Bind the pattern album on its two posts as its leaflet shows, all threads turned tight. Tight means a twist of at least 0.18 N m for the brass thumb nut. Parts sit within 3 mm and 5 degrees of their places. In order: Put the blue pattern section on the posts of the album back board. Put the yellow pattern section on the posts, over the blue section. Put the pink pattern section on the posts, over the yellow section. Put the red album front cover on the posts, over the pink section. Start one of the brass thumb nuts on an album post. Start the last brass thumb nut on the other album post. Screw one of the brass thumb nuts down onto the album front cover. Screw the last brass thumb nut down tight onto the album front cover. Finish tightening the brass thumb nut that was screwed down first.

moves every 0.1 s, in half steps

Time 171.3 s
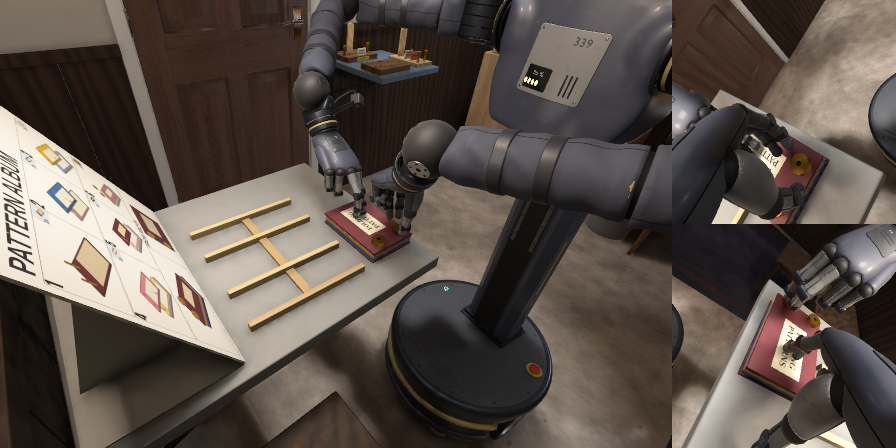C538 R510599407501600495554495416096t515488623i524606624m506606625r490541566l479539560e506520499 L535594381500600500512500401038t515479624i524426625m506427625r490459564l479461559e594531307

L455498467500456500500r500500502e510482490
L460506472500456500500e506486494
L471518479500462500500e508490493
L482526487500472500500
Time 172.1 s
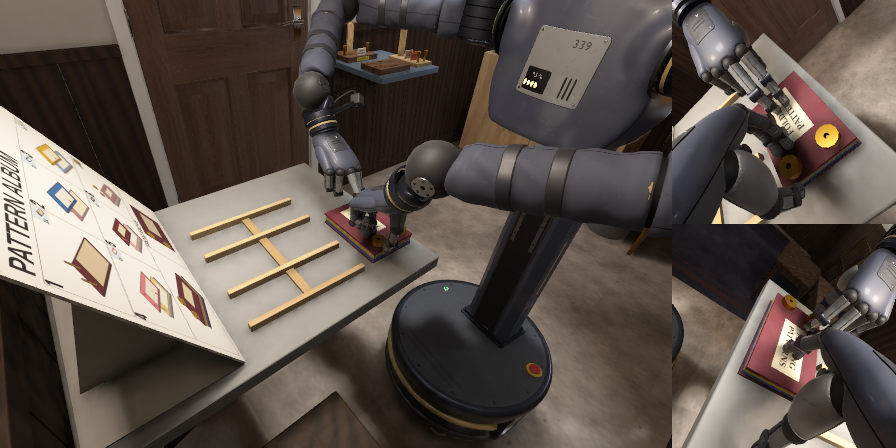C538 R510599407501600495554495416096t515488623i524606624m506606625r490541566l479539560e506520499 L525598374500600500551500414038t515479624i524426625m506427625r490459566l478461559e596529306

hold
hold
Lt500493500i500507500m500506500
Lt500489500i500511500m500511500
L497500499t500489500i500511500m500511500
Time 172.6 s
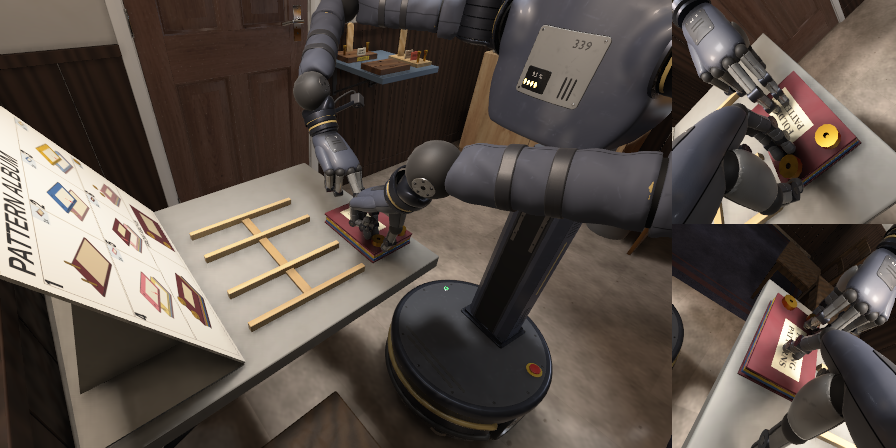C538 R510599407501600495554495416096t515488623i524606624m506606625r490541566l479539560e506520499 L525598374500600500550500414023t515472624i524434625m506434625r490459566l478461559e596529306

Lt500498500i500501500m500501500
Lt501492498i499502499m500501499r500500498l501500499
L497502499500502500500t502484494i499506497m500505497r500500497l501500497
Lt502480493i499508497m500507497
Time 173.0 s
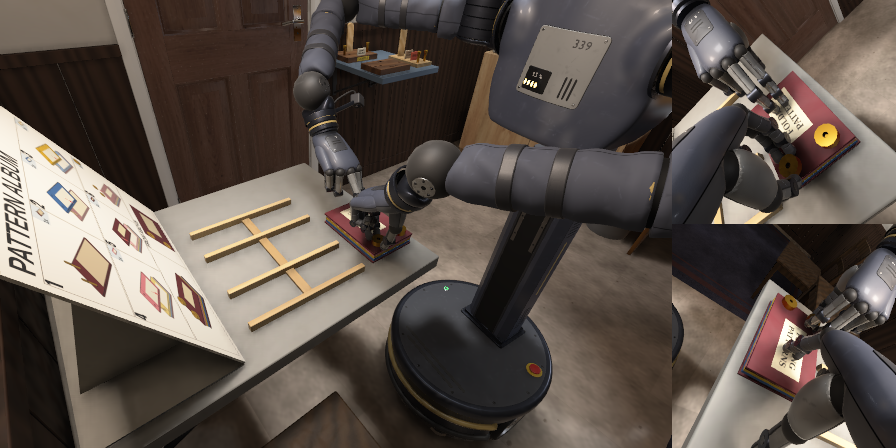C538 R510599407501600495554495416096t515488623i524606624m506606625r490541566l479539560e506520499 L525598373500600499550500413018t515469624i524436625m506436624r490460564l479461558e596529306

Lt502482494i499508498r500500497l501500497
Lt501482494i499509498m500508497r500500497
Ll500500498
Lr500500497l500500498
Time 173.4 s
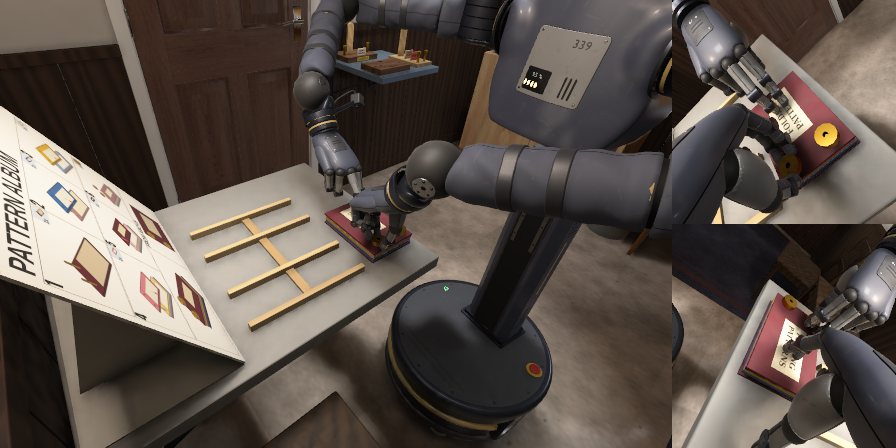C538 R510599407501600495554495416096t515488623i524606624m506606625r490541566l479539560e506520499 L525598373500600500550500413018t515469624i524436625m507437624r490460561l479460555e596529306

Rm499490503 L497500499500508500500t502481494l500500498
L497500499500540500500e493546513
L497502499501572497500r500499498l500499498e478570530
L498502501502562499500
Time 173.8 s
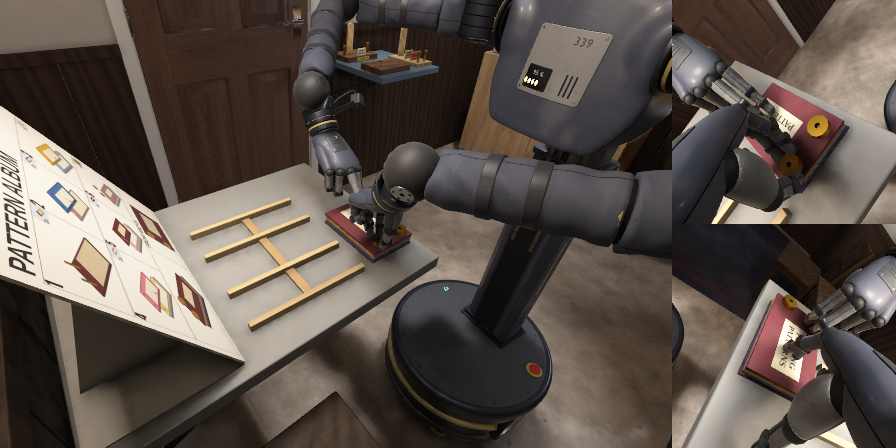C538 R510599407501600495554495416096t515488623i524606624m506606625r490541566l479539560e506520499 L525598373500600500518500402017t520469624i524435625m506438624r490459558l479460553e594537309

L499500503502530499500t497482494i498510497m500506498r500499498
L501500502
Lt494482494r500499499l500499499
hold
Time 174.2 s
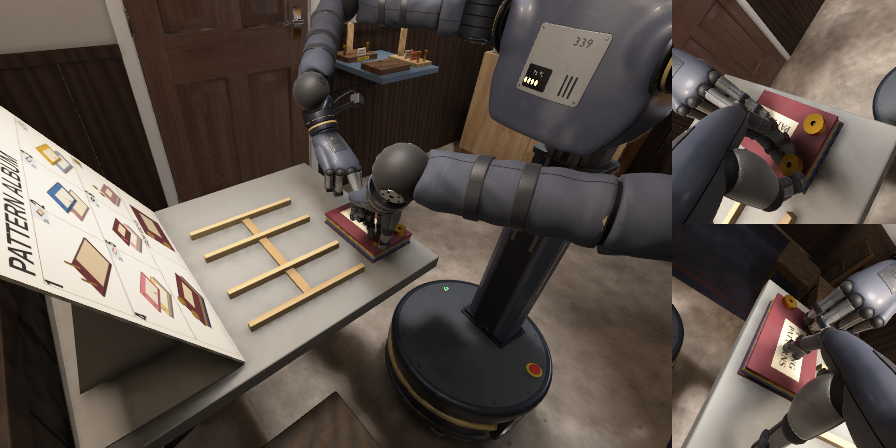C538 R510599407501600495554495416096t515488623i524606624m506606625r490541566l479539560e506520499 L525598373500600501511501401017t520469624i523435625m506438624r490458557l478459551e592539311

L500502500497534499500
L500502500497578499500t493482494r499499499
L500502500500572500500
Rm499490504 L500502500502534499500
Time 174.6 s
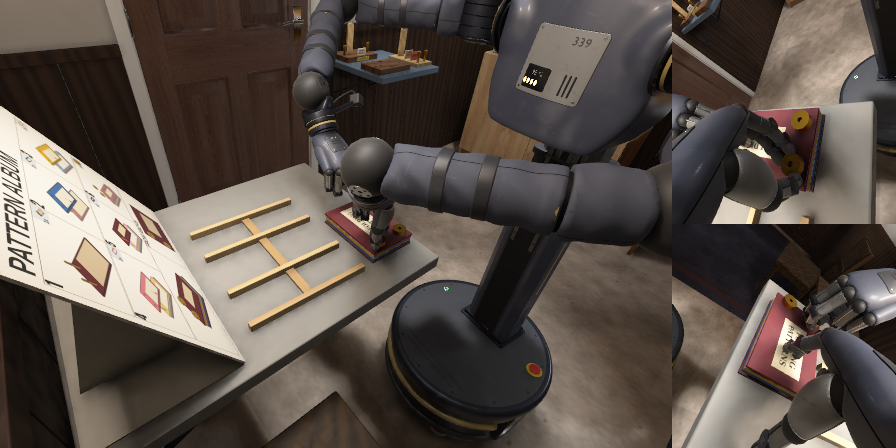C538 R510599408501600495554495416096t515488623i524606624m507608625r490541566l479539560e506520499 L525598374499600501471500404017t516469624i523435625m506439624r490458556l478458551e585540317

Rm499489504
Lm500503499r500499500
Rm499488503 L504500498499502498500
L504502498497528499500e479486516
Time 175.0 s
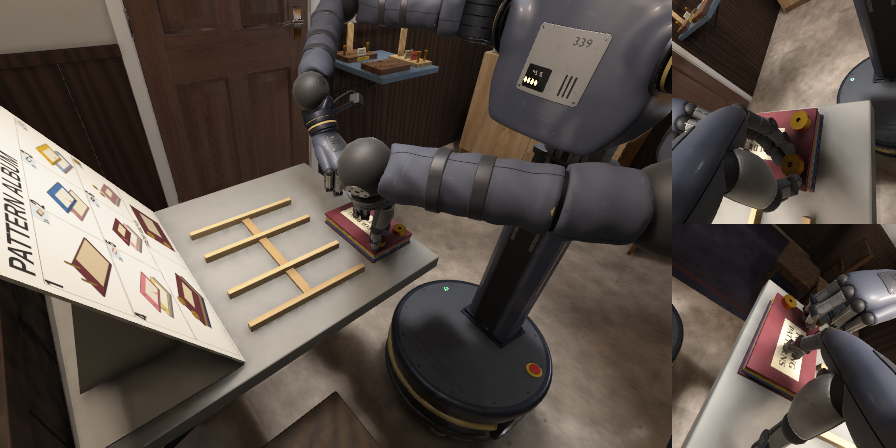C538 R510599407501600495554495416096t515488623i524606624m507607626r490541566l479539560e506520499 L525598374500600501468501405017t515469624i523435625m506439624r490457556l478458551e584540318

Rm498489503 L504502498497562499500
L502502499499558498500
L499502498499528498500
hold
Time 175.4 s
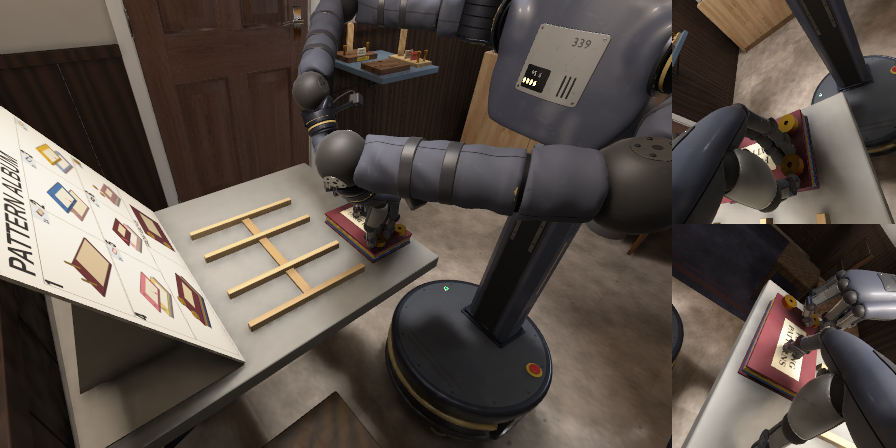C538 R510599408501600494554495416096t515488623i524606624m506607626r490541566l479539560e506520499 L525598374500600501441501420017t513469624i523435625m506439624r490457556l478458551e577539325

Rm498488502
L499502498500500500500
hold
Rm499489503
hold
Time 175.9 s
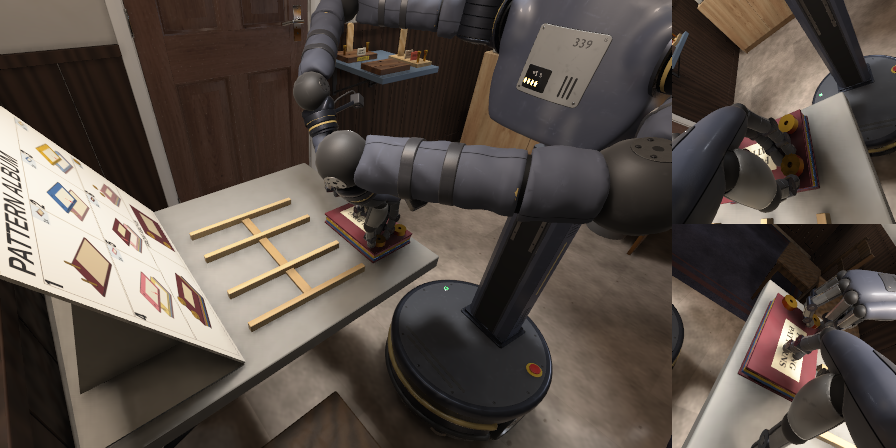C538 R510599407501600495554495416096t515488623i524606624m506606625r490541566l479539560e506520499 L525598374500600502440501420017t513469624i523435625m506439624r490457556l478458551e577539325

Lt501482494
Lt500491497i500505498m500502499
L503502496497500499500t499500500i500501500m500500501
R498518505 Lt500501500i500498500m500498500
R498506505 Lt500502500i500497500m500497500
R498486505 L500492496t500502500i500496500m500496500
